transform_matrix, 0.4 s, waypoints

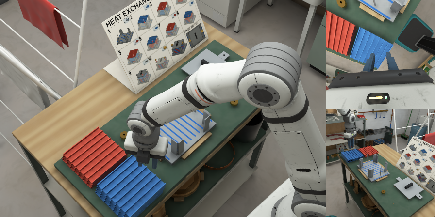R 462 204 1008, 0 0 -100, -79 -61 0, 31. Base. Camera -12 539 2047, 46 -38 -80, -65 -76 -1
matrix: 0.607 -0.795 0.002 0.462 -0.795 -0.607 0.001 0.204 0.000 -0.002 -1.000 1.008; gripper: 0.031
base: 0.000 0.000 0.000

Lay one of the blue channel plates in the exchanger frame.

matrix: 0.148 -0.989 0.005 0.484 -0.989 -0.148 0.000 0.251 0.000 -0.005 -1.000 0.951
